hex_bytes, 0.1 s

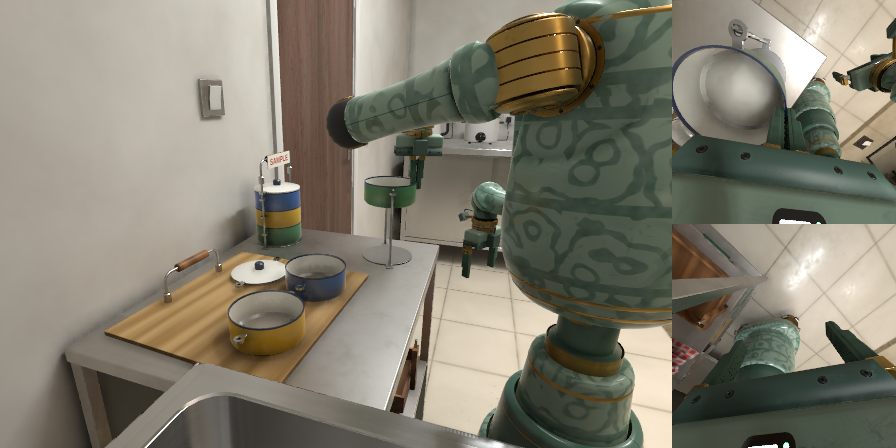R 413 479 1041, 0 100 0, 81 0 59, 110. L 199 215 969, -1 100 0, 100 1 -4, 3. Base. Camera 1251, 0 31 95, 100 0 0

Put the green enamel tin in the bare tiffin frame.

8008008008008008000008007F889F800800800FFF800800800
